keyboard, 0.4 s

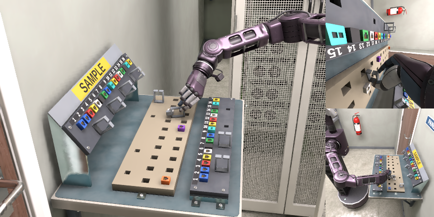R 34 543 1021, -70 71 -5, 8 0 -100, 13, tips 13 21 105, 13 57 105, 5 37 63, -8 33 55, -18 33 50. Base. Camera 597, -2 47 88, 100 5 0

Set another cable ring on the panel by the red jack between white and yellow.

> a1 x8 thumb 0 6 0 index 0 -5 0
